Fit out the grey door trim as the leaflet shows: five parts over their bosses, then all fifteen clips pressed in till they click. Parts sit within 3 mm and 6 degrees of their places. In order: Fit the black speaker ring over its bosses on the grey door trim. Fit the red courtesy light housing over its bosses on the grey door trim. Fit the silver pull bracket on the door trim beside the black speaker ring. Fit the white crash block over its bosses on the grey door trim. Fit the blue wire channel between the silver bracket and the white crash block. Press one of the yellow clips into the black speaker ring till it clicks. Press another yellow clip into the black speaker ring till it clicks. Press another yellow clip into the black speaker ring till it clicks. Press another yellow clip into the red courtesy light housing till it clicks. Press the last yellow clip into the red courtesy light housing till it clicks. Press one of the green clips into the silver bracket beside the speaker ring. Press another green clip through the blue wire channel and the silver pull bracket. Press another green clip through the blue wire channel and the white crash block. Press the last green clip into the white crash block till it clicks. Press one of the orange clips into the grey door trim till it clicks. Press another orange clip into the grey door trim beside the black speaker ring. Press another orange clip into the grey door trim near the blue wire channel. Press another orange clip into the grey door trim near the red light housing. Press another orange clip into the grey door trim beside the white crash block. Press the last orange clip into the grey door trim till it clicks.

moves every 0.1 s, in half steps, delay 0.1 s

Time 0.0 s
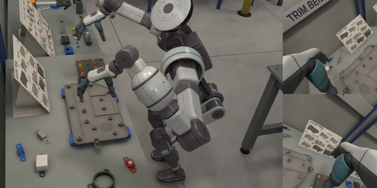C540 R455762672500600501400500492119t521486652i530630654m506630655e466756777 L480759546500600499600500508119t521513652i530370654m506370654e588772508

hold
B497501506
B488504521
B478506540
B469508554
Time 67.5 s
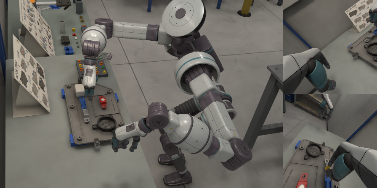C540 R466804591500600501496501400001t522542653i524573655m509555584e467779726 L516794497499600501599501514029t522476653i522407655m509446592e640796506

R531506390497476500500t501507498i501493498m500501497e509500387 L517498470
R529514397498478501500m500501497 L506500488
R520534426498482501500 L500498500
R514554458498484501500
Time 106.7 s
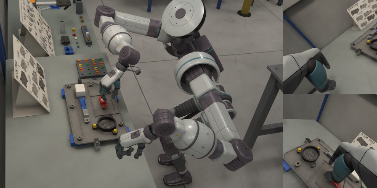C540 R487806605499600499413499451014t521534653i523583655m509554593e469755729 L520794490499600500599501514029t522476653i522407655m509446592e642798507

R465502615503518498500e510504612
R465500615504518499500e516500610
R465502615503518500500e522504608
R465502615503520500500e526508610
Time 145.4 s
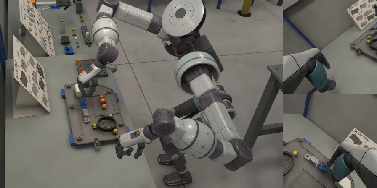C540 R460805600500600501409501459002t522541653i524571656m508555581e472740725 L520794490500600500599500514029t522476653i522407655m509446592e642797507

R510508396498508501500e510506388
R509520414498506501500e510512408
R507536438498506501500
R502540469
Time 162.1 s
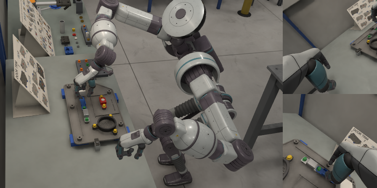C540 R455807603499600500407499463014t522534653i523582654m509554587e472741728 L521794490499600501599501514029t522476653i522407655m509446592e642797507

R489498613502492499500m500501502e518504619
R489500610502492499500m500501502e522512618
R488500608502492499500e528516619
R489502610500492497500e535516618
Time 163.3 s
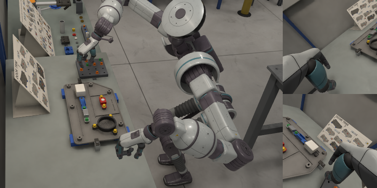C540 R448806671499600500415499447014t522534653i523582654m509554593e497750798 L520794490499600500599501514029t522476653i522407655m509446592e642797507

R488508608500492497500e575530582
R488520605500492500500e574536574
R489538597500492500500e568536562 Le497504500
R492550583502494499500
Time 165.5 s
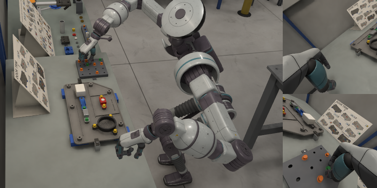C540 R445830707500600500422500438005t522540653i524576655m509554593e522767823 L520794490499600500599501514029t522476653i522407655m509446592e642798507

Rt500503500i500497500
Rt500504500i500496500
Rt500501500i500499500
Rt500503499i500496499m500500498
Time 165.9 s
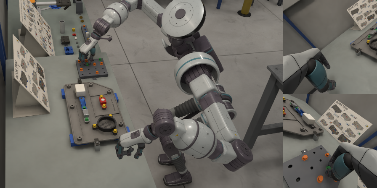C540 R444830707499600500422500438002t521542653i524575655m509554593e522767823 L520794490499600500599501514029t522476653i522407655m509446592e642798507

Rt501506498i501494498m500499496
R500498500
R500490500t501507498i501493498m500500496
R500474500m500500496
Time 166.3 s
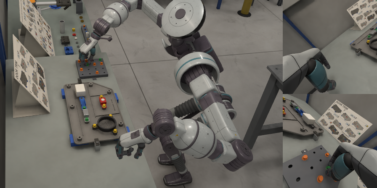C540 R444830707500600500422500438000t521543653i524574655m509553589e522767823 L520794490499600500599501514029t522476653i522407655m509446592e642798507

R500458500m500500496
R501438492500502500500m500500496
R500422480500506500500
R502420456502508499500m500500496e466458470
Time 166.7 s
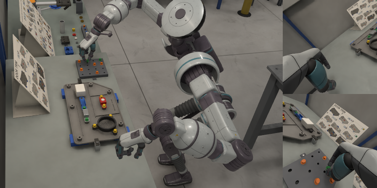C540 R445818706499600500421499439000t521543653i524574655m509554583e521764822 L520794490499600500599501514029t522476653i522407655m509446592e642798507

R503424433502508499500
R505440412500508500500
R504458400500510500500m500501498
R505476395501510502500e424458420
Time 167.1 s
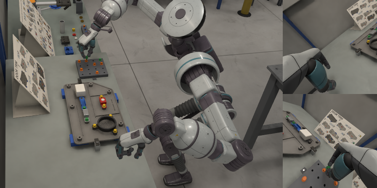C540 R445806692500600500417500444000t521543653i524574655m509554580e513757815 L520794490499600500599501514029t522476653i522407655m509446592e642798507

R505488392500510500500e426460416
R507496391500510500500m500501499e428470412
R507504391500510500500e429476403
R507506391501508502500e434476400
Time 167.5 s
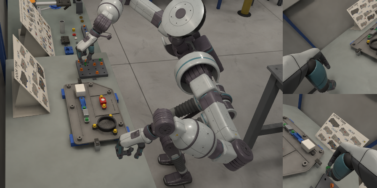C540 R446804670500600501413501450001t521543653i524574655m509555579e497749798 L520794490500600500599500514029t522476653i522407655m509446592e642797507

R505502389500508503500e440476398
R508502390498510501500e445480394
R508502390498510501500e451480392
R507502391500510500500e456480386
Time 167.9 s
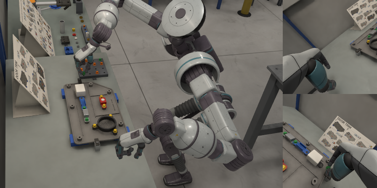C540 R448805647500600501410500456001t521543653i524574655m509556579e484744777 L520794490500600500599500514029t522476653i522407655m509446592e642797507

R507502391500508500500e463482388
R506506394498508501500e468490389
R506510404500508503500e474496397
R504524425500508503500e480504415
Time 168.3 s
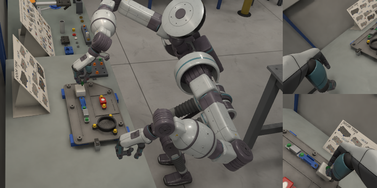C540 R449805625500600501408501462001t521543653i524574655m509556579e476741753 L520794490500600500599500514029t522476653i522407655m509446592e642798507

R503534446498506501500
R503540473
R501538492
R500524500
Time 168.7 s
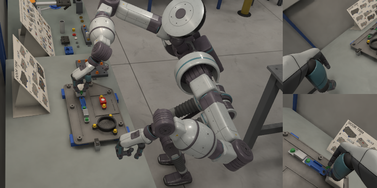C540 R449812615500600501406500465001t521543653i524574655m509556579e473743740 L520794490499600500599501514029t522476653i522407655m509446592e642797507

R501512502
hold
R500502500
hold
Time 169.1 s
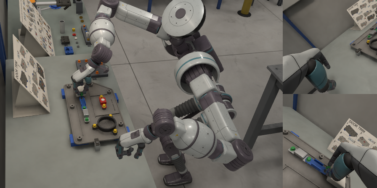C540 R449815616499600501406500465001t521543653i524574655m509556579e472745740 L520794490499600500599501514029t522476653i522407655m509446592e642797507

hold
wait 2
R501504502
R502510503
R501514502
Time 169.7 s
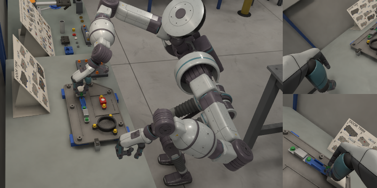C540 R449815616499600500406500465001t521543653i524574655m509556579e472746740 L520794490499600500599501514029t522476653i522407655m509446592e642797507

R500514500
R500516500
R500518500e499502496
R500518500
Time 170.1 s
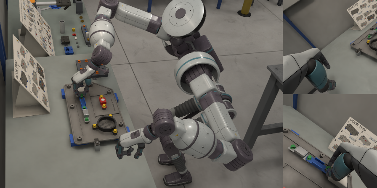C540 R449818616500600501406500465001t521543653i524574655m509556579e472747740 L520794490499600500599501514029t522476653i522407655m509446592e642798507

R500514500
hold
R500504500
hold
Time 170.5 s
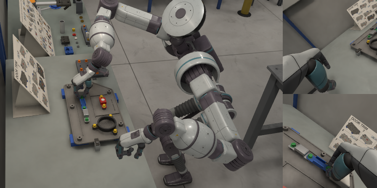C540 R449821616500600501406500465001t521543653i524574655m509556579e471748740 L520794490499600500599501514029t522476653i522407655m509446592e642797507

R500500500
Rt502508498i501491498m500500501
R500504500t503516495i503484495m500500502
R500510500t503522492i504478491m500500501
R500522500
R500530500t503523492m500500499
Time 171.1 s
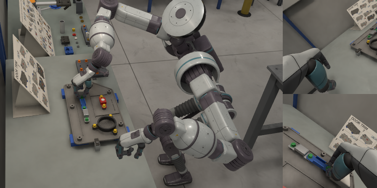C540 R449821616499600500406499465000t521544653i524572654m509555580e471749739 L520794490499600500599501514029t522476653i522407655m509446592e642797507

R500530500t504522492
R500524500t503522492
R500510500
R500496500
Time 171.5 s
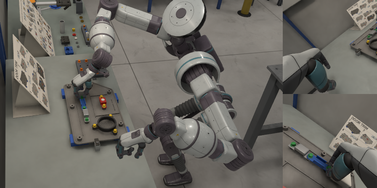C540 R449822616499600500406499465000t521544653i524572654m509555579e471750739 L521793490499600500599501514029t522476653i522407655m509446592e642797507

R498490501502500499500e503486498
R501486502
hold
R500488500
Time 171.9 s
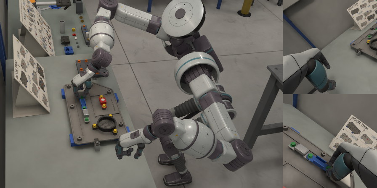C540 R449822616499600501406500465000t521544653i524572654m509555579e471748739 L520794490499600500599500514029t522476653i522407655m509446592e642798507

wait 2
R500490500t502517494i503484494
R501492502t501506498i501494498
Rt500499500i499500500
R500490500i500501500
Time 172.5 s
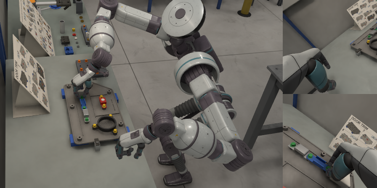C540 R449821616499600501406499465001t521543653i524573654m509555579e471748739 L520794490499600500599501514029t522476653i522407655m509446592e642798507

R500492500t500499500i500501500
R500492500t500498500i500502500m500500501
R500484500t500493500i499506500m500499506
R501472502t500492500i498508500m500499505
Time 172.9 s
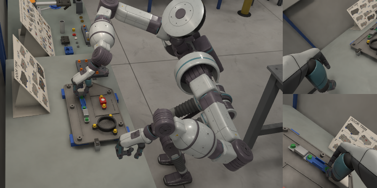C540 R449819616499600501406500465003t521541653i524575654m509555580e472747739 L520794490499600500599501514029t522476653i522407655m509446592e642798507

R500454507i499506501m500499509
R503440520e513464525
R506448552500496500500m499500506e518472559
R511466589500494500500e525484595
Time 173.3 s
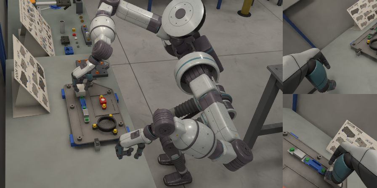C540 R450809619499600500406499465013t521535653i523582655m509554589e473743742 L520794490499600500599501514029t522476653i522407655m509446592e642798507

R513486612500494500500m500500503e531498614
R512494618502494499500e537504622
R514500617500494497500e543514622
R515500615500494497500e549518618
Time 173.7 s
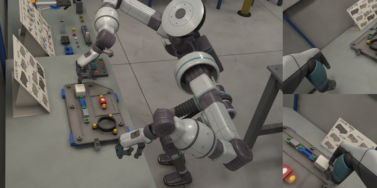C540 R452806641499600500408499460013t521534653i523582655m509554593e479741763 L520794490499600500599501514029t522476653i522407655m509446592e642798507

R515502615502494499500e555520616
R514502617502494499500e564522617
R512500618502494499500e571524614
R514500617e579526614
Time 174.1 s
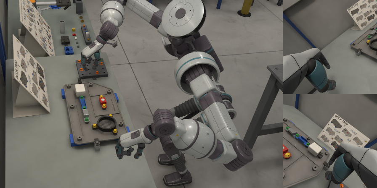C540 R456806665499600500410499456013t521534653i523582655m509554593e491745788 L520794490499600500599501514029t522476653i522407655m509446592e642798507

R514500617500494497500e587530608
R514500617500494497500e593534603
R512500615500494500500e599538598
R512500615500494500500e604536587
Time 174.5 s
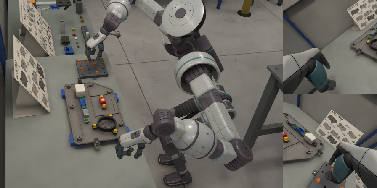C540 R459806688499600500412499453013t521534653i523582655m509554593e508752811 L520794490499600500599501514029t522476653i522407655m509446592e642798507

R512506615502494499500
R514516614502494499500
R513534605502496499500
R510548592500496497500
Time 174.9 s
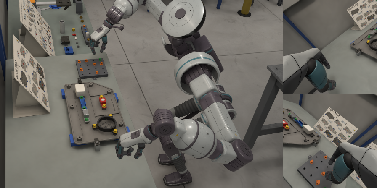C540 R461808712499600500414499449013t521534653i523582655m509554593e530761828 L520794490499600500599501514029t522476653i522407655m509446592e642798507

R508560568500496497500
R504562546500496500500
R502556523
R500544507
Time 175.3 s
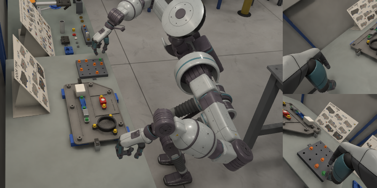C540 R463821725499600500415499447013t521534653i523582655m509554593e547771836 L520794490499600500599501514029t522476653i522407655m509446592e642798507

R500526500
R502512499
hold
R500502500
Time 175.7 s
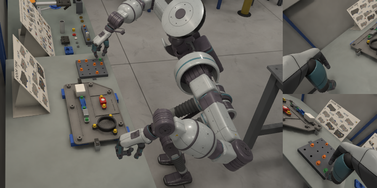C540 R463825725499600500415499447013t521534653i523582655m509554593e547772836 L520794490499600500599501514029t522476653i522407655m509446592e642798507

hold
hold
hold
R502514499t500502501i500495500
R502526499502498499500t500504501i500494500
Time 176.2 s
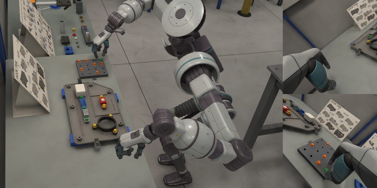C540 R463825725499600500415499447013t521534653i523582655m509554593e547772836 L520794490499600500599501514029t522476653i522407655m509446592e642798507

R500530500i501494500
R500522500t501506500i501494500
R500512500t501506500i501494500
Rt500506500i500494500
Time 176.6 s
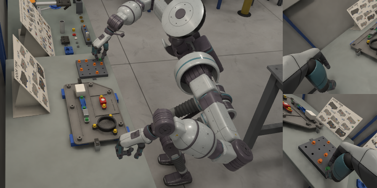C540 R463830725500600501416500446006t521539654i524575655m509554593e547772836 L520794490499600500599501514029t522476653i522407655m509446592e642798507

Rt500501499i500497499
Rt500504498i501494498m500500499
Rt501508497i502491497m500499496
Ri501492498
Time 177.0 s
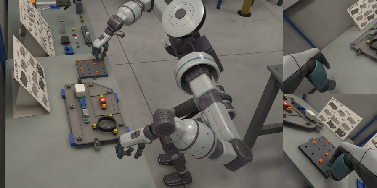C540 R463830725500600501416500446002t521541653i524572655m509554593e547772836 L520794490499600500599501514029t522476653i522407655m509446592e642798507

Rm500500496
Rm500500496
R500498500m500500496
R500492500
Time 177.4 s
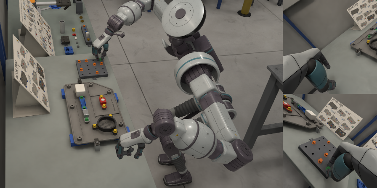C540 R463830725500600501416500446001t521542653i524572655m509553587e547772836 L520794490499600500599501514029t522476653i522407655m509446592e642798507

R500474500m500500496
R500456500e498488501
R498434491500502500500m500500496e488480497
R493418478500504500500e472472486
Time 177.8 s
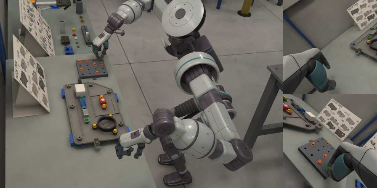C540 R463826725500600501416500446001t521542653i524572655m509553583e547771836 L520794490499600500599501514029t522476653i522407655m509446592e642798507

R487418452500506500500m500501498e444462474
R479426428500508500500e418450459
R474442407502508499500m500502499e399444447
R473460396500508500500e393448435
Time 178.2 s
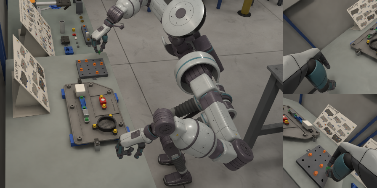C540 R460808714500600500413500450001t521542653i524572655m509554580e531761828 L520794490499600500599501514029t522476653i522407655m509446592e642797507

R472482391500506500500e394452427
R471494390500506500500e396458420
R471504390500506500500e399464410
R471504387500508503500e405466404
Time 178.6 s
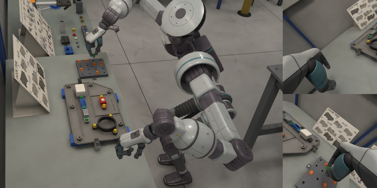C540 R454804692501600501411501454002t521542653i524572655m509556579e509752812 L520794490499600500599500514029t522476653i522407655m509446592e642798507

R473506389500508503500e412468401
R473504389498506501500e419476400
R471504390498506501500e426478396
R472506391500508503500e431484392
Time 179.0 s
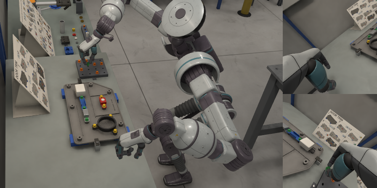C540 R448805669501600501409501459002t521542653i524572655m509556579e492746790 L520794490499600500599500514029t522476653i522407655m509446592e642797507

R472508394500508503500e439486393
R475512399498506501500e448492399
R478524419498504501500
R485536442498504501500
